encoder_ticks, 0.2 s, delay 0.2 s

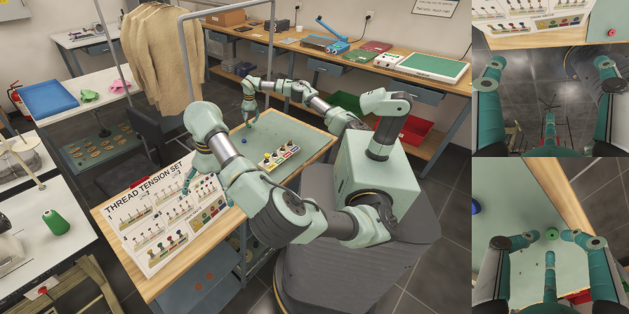R joints 100 55 -106 50 -114 106 -121, 548 -559 862, -1 1 -100, -15 -99 -1, 39, tips 0 -28 146, 24 14 147, -24 14 146. L joints 129 32 -103 78 -108 133 -98, 503 214 1125, 0 0 -100, -9 -100 0, 142, tips 0 82 147, 71 -41 147, -71 -41 147. Torso joints 251. Base. Camera 306 666 1664, 20 -73 -66, -97 -24 -3
3187,2674,836,2614,755,3256,667,39,0,-28,146,24,14,147,-24,14,146,3518,2417,876,2938,814,3559,932,142,0,82,147,71,-41,147,-71,-41,147,251,0,0,2048

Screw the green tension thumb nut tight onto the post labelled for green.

3176,2670,825,2603,774,3227,441,40,0,-29,146,24,13,147,-25,13,146,3518,2417,876,2937,814,3559,932,142,0,82,147,71,-41,147,-71,-41,147,251,0,0,2048
